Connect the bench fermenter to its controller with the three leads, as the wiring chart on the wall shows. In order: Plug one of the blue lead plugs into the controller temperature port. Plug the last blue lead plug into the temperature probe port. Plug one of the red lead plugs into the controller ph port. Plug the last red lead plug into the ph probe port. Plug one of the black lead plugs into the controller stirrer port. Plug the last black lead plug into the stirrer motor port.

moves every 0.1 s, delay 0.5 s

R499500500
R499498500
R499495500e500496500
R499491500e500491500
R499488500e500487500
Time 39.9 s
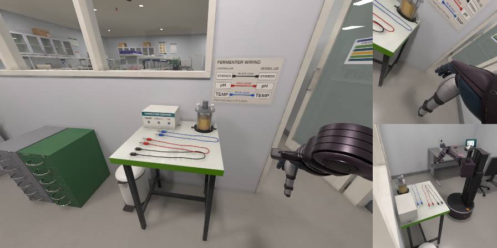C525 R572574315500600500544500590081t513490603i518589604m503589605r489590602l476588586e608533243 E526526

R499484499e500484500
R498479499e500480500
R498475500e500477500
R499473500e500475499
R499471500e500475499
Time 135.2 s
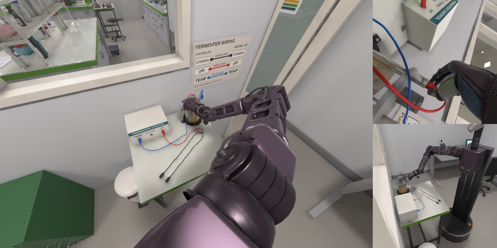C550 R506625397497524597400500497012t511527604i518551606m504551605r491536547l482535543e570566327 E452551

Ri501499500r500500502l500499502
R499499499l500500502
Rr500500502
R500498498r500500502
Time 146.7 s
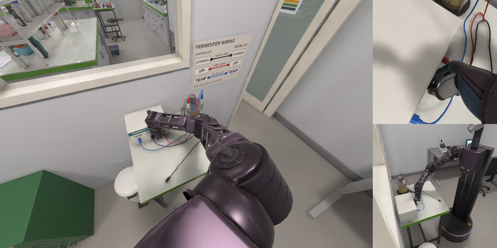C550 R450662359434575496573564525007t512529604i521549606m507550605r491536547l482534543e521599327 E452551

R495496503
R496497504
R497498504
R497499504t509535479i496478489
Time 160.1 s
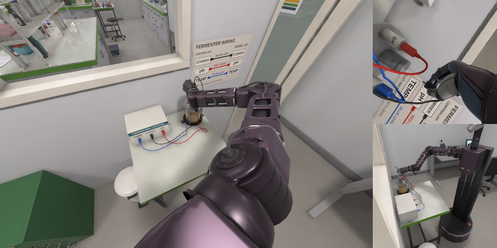C550 R513606409550523584414503550009t513527604i520549605m506549605r492535548l482534544e565566330 E452551

R499511499500500499500
R499522499
R499522499500500499500
R499516499
R499509499
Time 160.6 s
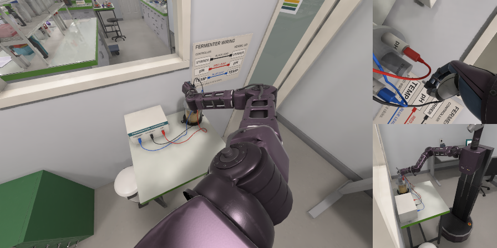C550 R512608409550522584414503551009t513527604i520549605m506549605r492536547l482535543e563567331 E452551

R499506499
R499504499
R499504498
R500504498
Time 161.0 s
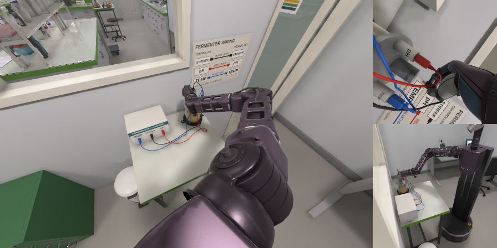C550 R512614409550522584414504551009t513527604i520549605m506549605r492536547l482535543e562571331 E452551

R500504499
R499503499
R499502499
hold
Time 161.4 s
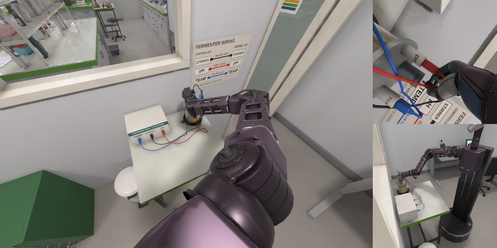C550 R512618409550521584414504551009t513527604i520549605m506549605r492536547l482535543e560573331 E452551

hold
hold
Rt503524490i498488496m499488494l500500501
R501503499t505535481i496482492m498482490
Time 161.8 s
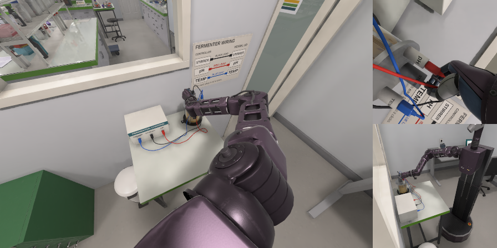C550 R512619409550521584414504551009t513527604i520549605m506549605r492536547l482535543e560573331 E452551

R502505500t505536480
R503507500t505536479m498481489l501500500
R504508499t506537479
R505507499m498480489
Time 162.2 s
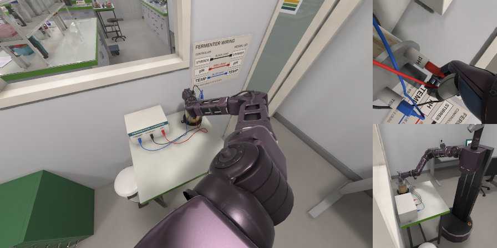C550 R512619409550521584414504551009t513527604i520549605m506549605r492536547l482535543e560574331 E452551

R505507500
R506507499
R506507497
R504507497
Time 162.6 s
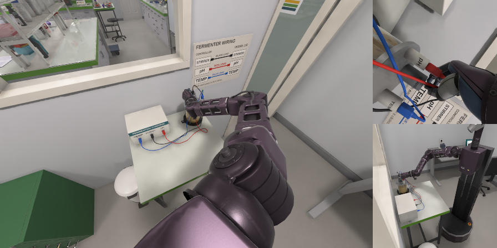C550 R512620410550521584414503550007t511528604i525547605m505549605r492536547l482535543e560574331 E452551

R503507498t507538479i492482492
R502507499
R502506500
Ri497479490m499479488r500501500
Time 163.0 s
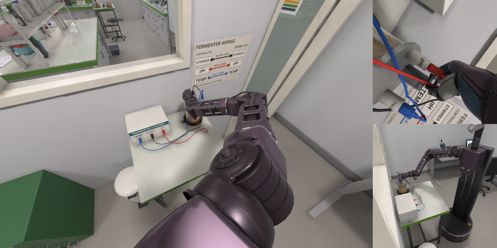C550 R513620410549521584413503550007t510528604i525547605m505549605r492536547l482535543e561574332 E452551

R502504500
hold
hold
R503505500
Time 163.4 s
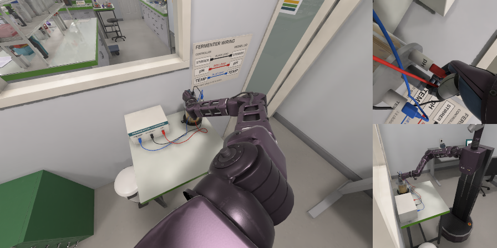C550 R512621410550521584414503550008t510529604i518550606m505549606r492536547l482535543e560575331 E452551

R502506500
R502506500
hold
R501501500
